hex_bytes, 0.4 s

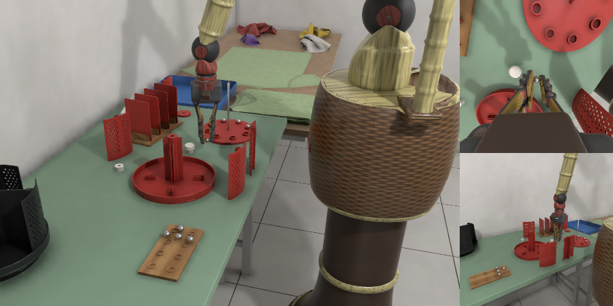R -66 636 1341, 0 100 -1, 100 0 7, 14. Base. Camera 699, 0 46 89, 100 -1 0

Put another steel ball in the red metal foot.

CAA8548358017F6842F05800800800
